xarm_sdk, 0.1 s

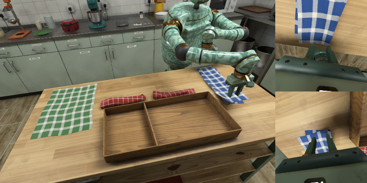R 641 -282 64, 3 7 -100, -47 -88 -7, 33. L 319 -95 64, 1 4 -100, -51 -86 -4, 36. Base. Camera 837 -1034 606, -65 43 -63, 59 81 -6
right.set_servo_cartesian([640.7, -281.7, 63.8, -175.7, 0.3, -28.2])
right.set_gripper_position(257)
left.set_servo_cartesian([318.9, -94.6, 63.8, -177.7, 0.7, -30.7])
left.set_gripper_position(278)
base.move(0.0, 0.0, 0.0)

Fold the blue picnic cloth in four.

right.set_servo_cartesian([651.6, -253.3, 66.1, -178.4, 0.1, -26.2])
left.set_servo_cartesian([326.8, -72.4, 67.3, -179.5, 0.8, -29.2])
base.move(-0.1, 0.0, 0.0)
